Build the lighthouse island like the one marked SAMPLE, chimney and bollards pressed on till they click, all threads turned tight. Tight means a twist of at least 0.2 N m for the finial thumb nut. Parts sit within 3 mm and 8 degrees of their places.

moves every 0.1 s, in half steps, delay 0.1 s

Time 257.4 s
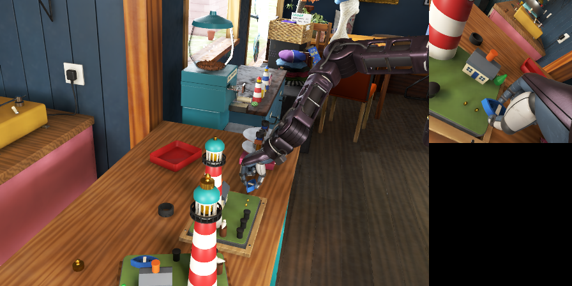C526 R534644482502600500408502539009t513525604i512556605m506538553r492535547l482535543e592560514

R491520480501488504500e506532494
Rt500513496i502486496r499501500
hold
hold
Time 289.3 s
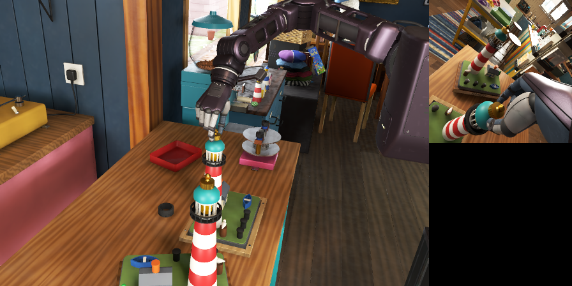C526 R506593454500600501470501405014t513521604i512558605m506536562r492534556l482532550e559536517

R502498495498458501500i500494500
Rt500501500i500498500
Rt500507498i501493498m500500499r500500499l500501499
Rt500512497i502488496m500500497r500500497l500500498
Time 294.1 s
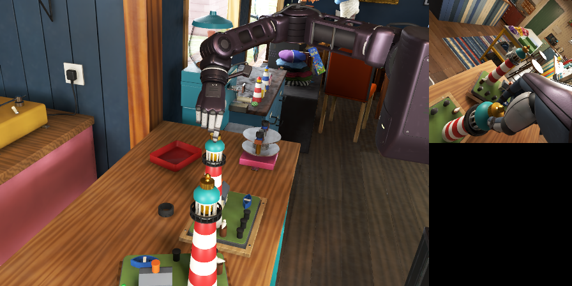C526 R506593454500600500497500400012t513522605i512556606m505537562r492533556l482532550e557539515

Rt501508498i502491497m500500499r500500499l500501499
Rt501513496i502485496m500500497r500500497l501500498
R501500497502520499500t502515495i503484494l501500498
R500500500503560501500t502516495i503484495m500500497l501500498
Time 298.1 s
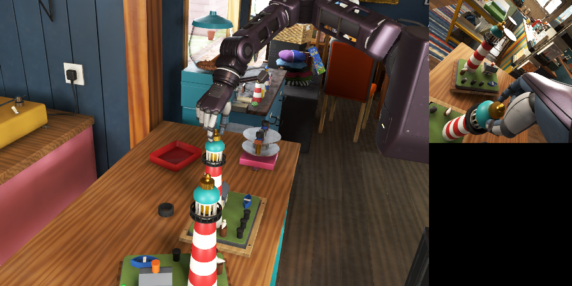C526 R506593455500600501452500412019t513517604i513561605m505536562r492534555l482533550e562525516

R501498496500412500500t500504500
R502498495498446501500t500504500i500501500
Rt500504500
Rt500504499i501494499
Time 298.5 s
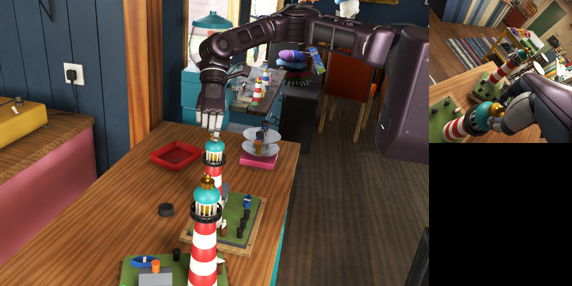C526 R506593454500600500497500400013t513522605i513558605m505536562r492534555l482533550e557538515

Rt500509497i501487497m500500498r500500498l501500498
Rt501514496i502483496m500500497
Ri502486496r500500497
Rt502515496i502486496m500500497l501500498
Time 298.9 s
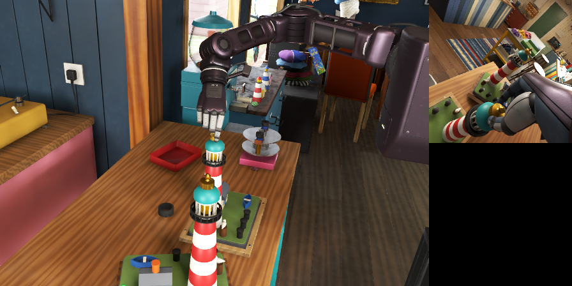C526 R506593454499600500497500400010t512523604i513554605m505536560r492534553l482533548e557538515

R500500500502524499500r500500498
R500500500502564499500m500500497r500500498l500500498
R500500500501592502500r500500498l500500498
R502500499499592503500e526430508
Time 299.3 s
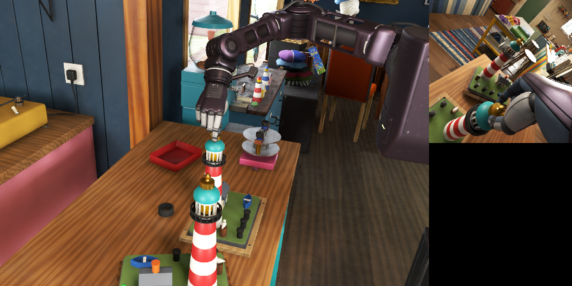C526 R506593454500600501463501407010t513524604i513555605m505537557r492534551l482533546e561533518

R502500499498580501500m500500497r500500498l500500498
R501500497500574500500e507462495
R501502497500578500500e502518506
R500502500500590500500t501512496i502484495m500501498r500501498l500501499
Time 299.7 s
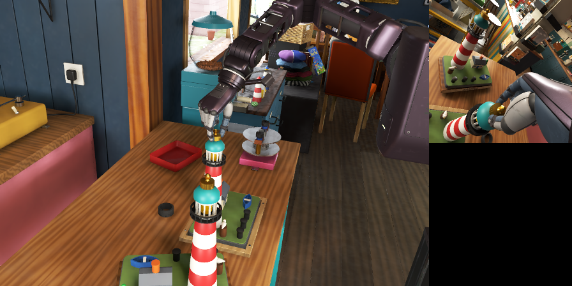C526 R506593454500600501425501434009t513525604i513555606m505537554r492534549l482533544e563524517

R501500502501600502500
R500500500501612502500
R500500500501622502500e439474434
R502500499500628500500e427428394
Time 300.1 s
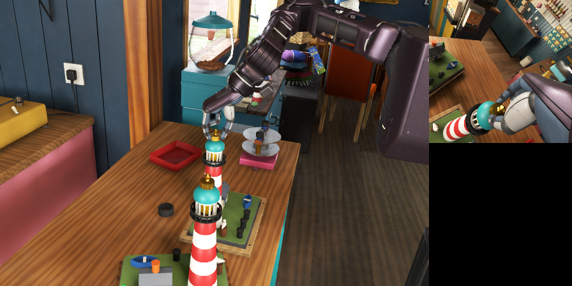C526 R506593454500600499400500509009t513525604i514556606m505538552r492535548l482534543e555528512

R503500501503628501500e432396360
R504500501503628501500e447398343
R505500502502630499500e464412335
R505500502502630499500e475452361
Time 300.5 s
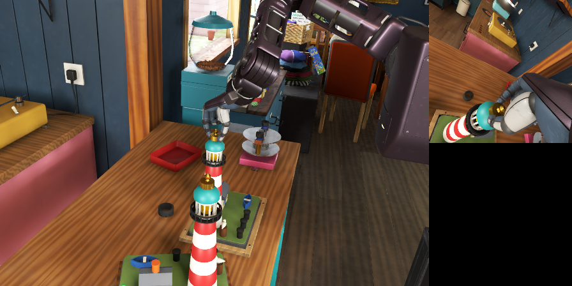C526 R506593454499600500434500575010t514524604i514555605m505538552r492535548l482534543e546513491

R506498500502622499500t500509498i501488497r500501499l500501500e479492402
R508500499500578500500t500504499i500497499r500501500
R508500499499526498500t500499500i500502500r500499500l500499500
R508500499499458498500t500498500i500504500r500499500l500499500
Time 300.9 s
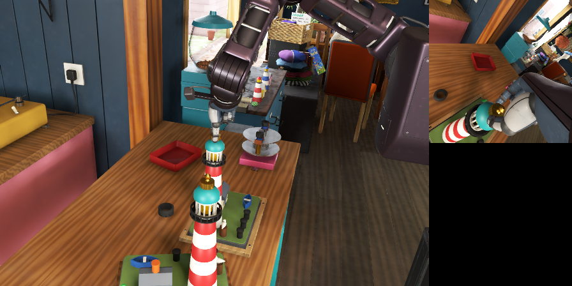C526 R505593454499600501496499600011t514522604i514555605m505538552r492535547l482535543e542508471

R506500498500408500500t499496500i500506500
R503500497499380498500t499496500i500505500m500499504r500500503l500500502e527480567
R503500497499372498500t499496500m500500505r500499503e530506604
R501500497499370498500t499498500i499501500m500500506r499501504l500501504e536532629
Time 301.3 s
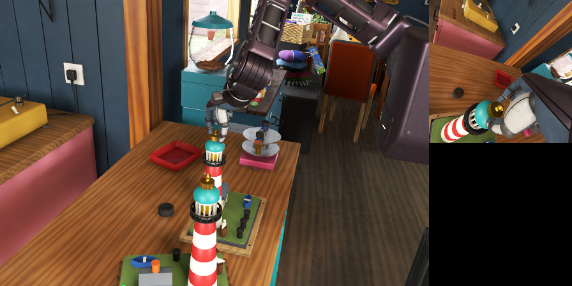C526 R506593454500600501439499579018t514518604i514561605m505537555r492534549l482534544e545505477

R501500497500372500500m500500505r500500504l501499504e548546638
R499498498500374500500m500500504e558556630
R502498499500378500500m500500503r500499503l501499502e563556614
R502498499500392500500r500500502
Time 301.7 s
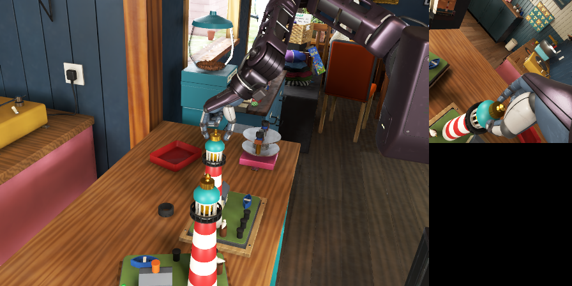C526 R506593454501600501400501493020t513517604i513562605m505537561r492534554l482533549e557515508

R501500497498404501500l500500501
R501500496497412499500r500500501
R499498496498430501500
R495494498499450503500e497478484
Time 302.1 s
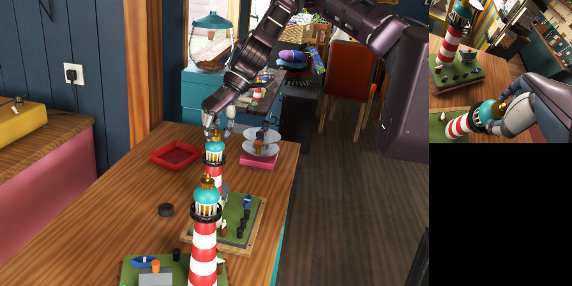C526 R507594454501600501419501441020t513517604i513562606m505537562r492534555l482533550e561513510

R495496498501460504500
R499500498500460500500e509576552
R502502499500458500500e509590550
R502500499500458500500e507582538
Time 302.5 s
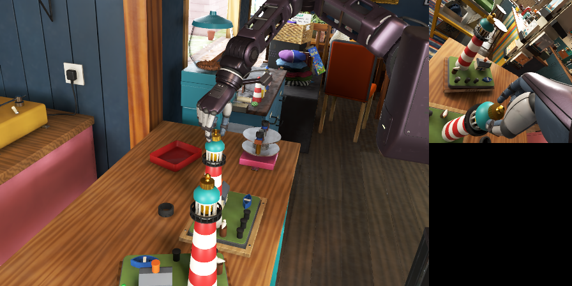C526 R506593454500600501439500421020t513517604i513562606m505537562r492534556l482533550e561516512

R501498496502442499500t500504500i500494500e495592523
R502500495502414499500
R503500497500410500500t500504500i500494500
R501498497498444501500t500504500i500494500
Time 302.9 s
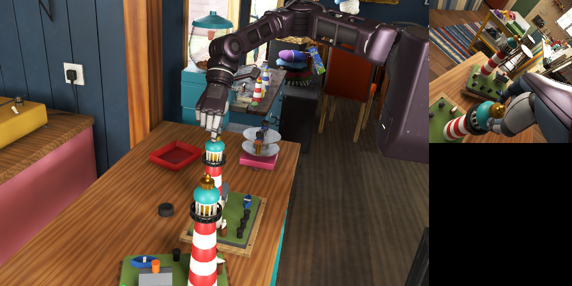C526 R506593454500600501481501402015t513520604i513558606m505537562r492534556l482533550e560534517

Ri500499499
Rt499501500i500496499
Rt500506498i501490497m500500499r500500499l500500499
R501500497t501511497i502485496m500500497r500500497l501500498
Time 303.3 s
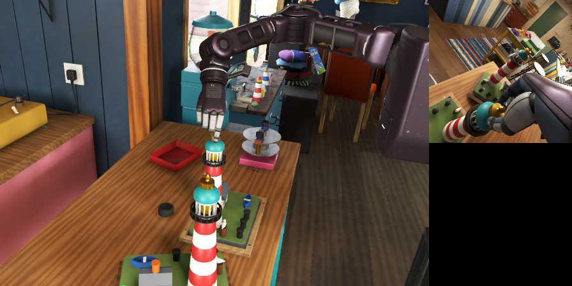C526 R506593454500600500497500400012t513522604i512556605m505537562r492534555l482533550e557538515

Rt501506499i502490498
R500500500500518500500t500504499i501493498m500500497l501500498
R500500500500560500500m500500497r500500498l500500498
R500500500501590502500t500506499r500500498l500500498e532440519
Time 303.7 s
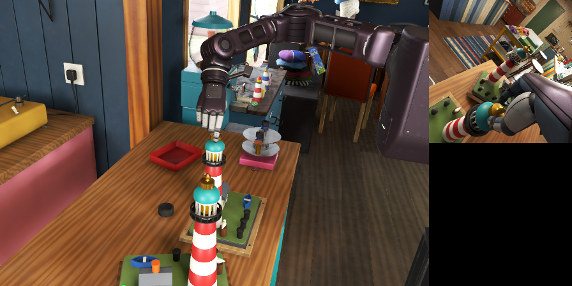C526 R506593454500600501488501401011t513522604i513555605m506537558r492534553l483533547e558538516

R502500499501590502500t500507499i501490498m500500497r500500498l500500498
R502500499498580501500t501508498i502488497r500500498e512414487
R501500497498570501500t501508498i502485496m500500498r500500498l500501498e506440485
R502500499500570500500t502511497i502484495m500500498r500500498
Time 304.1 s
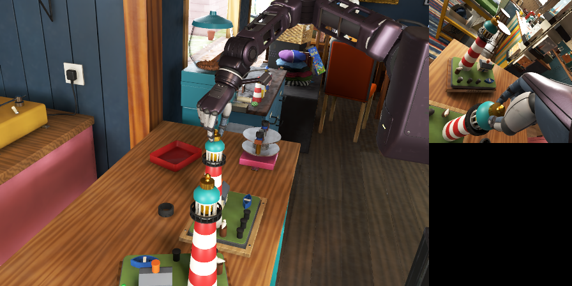C526 R506593454500600501431500427010t512523604i513556606m506537555r492533550l482533545e562522516

R502500499500576500500i502483495r500501498
R500500500500584500500i502484495m500501498l500501499
R500500500499592503500
R503500501501608502500r499501499
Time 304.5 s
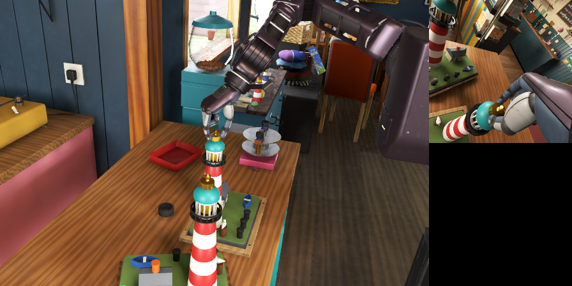C526 R506593454500600500403500475010t513524604i513555606m506538553r492534548l482534543e560524515

R502500499501622502500e437484429
R504502499500630500500e430434384
R503500497501628502500e440404351
R504500499503628501500e454414344
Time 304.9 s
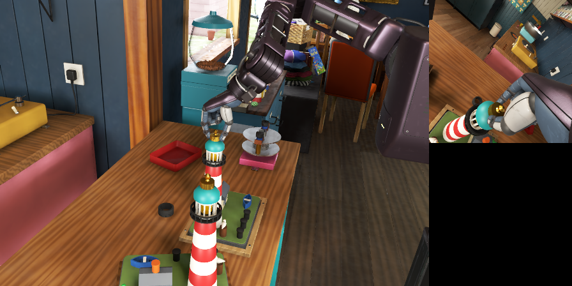C526 R506594454500600499412501547011t514523604i513555605m506538552r491535547l482534543e551520503

R504498499503628501500e467442351
R502498499502630499500e473480385
R504498499500610500500t500507498i501491497e478506425
R504500499500564500500t500502500i500499500
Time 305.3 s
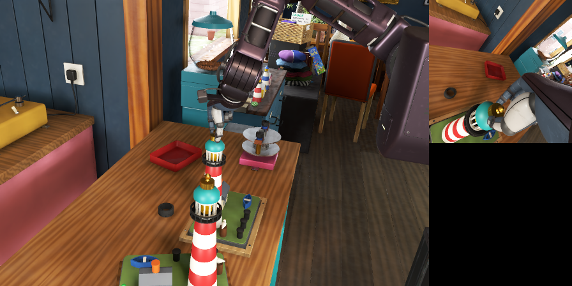C526 R506593454499600500480499598011t513523604i513555605m506538552r491535547l482534543e544507475

R504500499500502500500t501499500i500502500
R504498499500438500500t501497500i500504500
R504498499500396500500t500495500i500507500m500500502r500500501l500500501e524478551
R504500499502376499500t499494500m500499505l500500503e529484572
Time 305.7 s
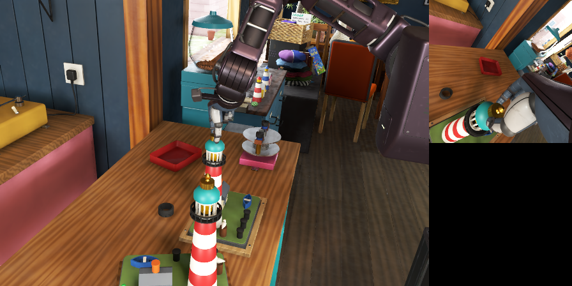C526 R506593454499600500471499596015t514520604i513558605m506538552r491535547l482534543e543507472

R503500497499372498500t499497500i500503500m500498506r500499505l500499502e533516613
R503500497499372498500m500499506r500499504l501499505e540536632
R502500499500374500500t500501500m500500505e550562644
R502500499500376500500r500500502e558558626
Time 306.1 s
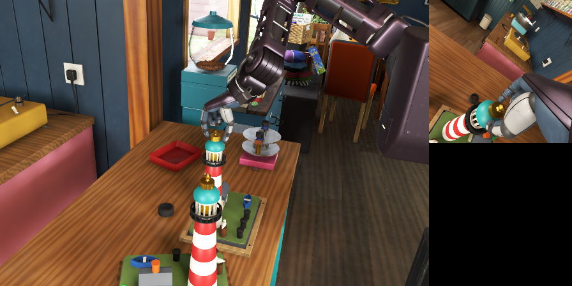C526 R506594454501600501404500529020t513516604i513562605m506537560r491534552l482533548e552511499

R502500499500382500500r500500502e560548600
R499498498498394501500l500500501
R501500496498406501500r500500502
R501498496497418499500
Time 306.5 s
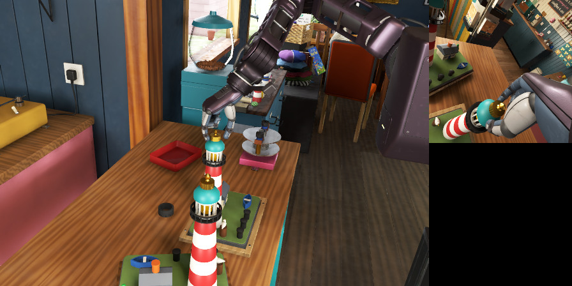C526 R507594455500600501407501462020t513517604i513562605m506537562r491534554l482533549e560517511

R499498498500438500500m500500501
R493494498499454504500
R497498497501460502500
R500500500500460500500e511582556
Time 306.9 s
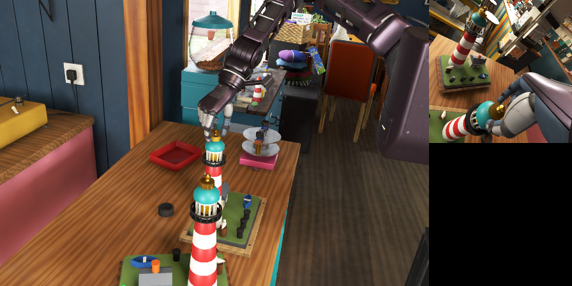C526 R506593454499600501433500426020t513517604i513562605m506537562r491534555l482533550e561513510

R503500501500460500500
R502500499500460500500t500502500i500497500e502578531
R501500496502438499500t500504500i500494500e492598520
R501500496502408499500t500504500
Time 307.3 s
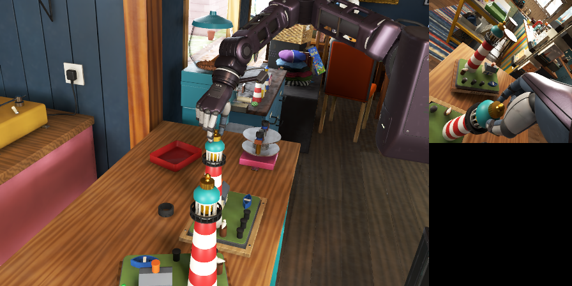C526 R506594455500600501453501412018t513518604i513561606m506537563r491534555l482533550e562525517

R501500497498414501500t500504500i500494500
R503498497498450501500t500504500i500499499
R503498497
Rt499500500i500497499
